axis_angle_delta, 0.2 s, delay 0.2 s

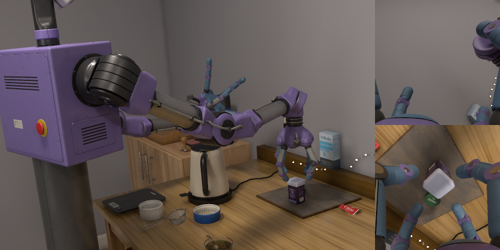R 758 -316 122, 0 0 -100, 17 99 0, 90, tips 0 -55 179, 55 0 179, 0 55 178, -55 0 179. L 780 -37 428, 15 -83 54, -95 -27 -15, 162, tips 0 93 179, 145 0 159, 0 -89 179, -145 0 159. Camera -661 -1189 686, 69 69 -21, 69 -72 -9

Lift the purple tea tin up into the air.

right position: -0.2 0.2 -2.5; gripper: 9.0; thumb: 0.0 0.0 0.0; index: 0.0 0.0 -0.1; ring: 0.0 0.0 -0.1
left gripper: 13.4; thumb: 0.0 -1.2 0.0; index: 0.2 0.0 -0.1; middle: 0.0 1.8 0.0; ring: -0.2 0.0 -0.1
